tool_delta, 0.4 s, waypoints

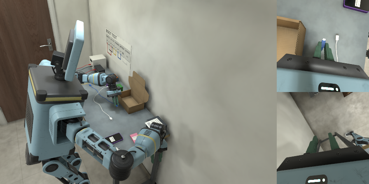R 176 941 659, 7 96 -26, -96 0 -28, 36. L -109 970 1189, 25 85 -46, -88 0 -48, 11. Base. Camera 1907, 4 57 82, 100 -7 0

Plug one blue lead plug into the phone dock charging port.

R500500500500500500500 L616489501509515488489 B500500500
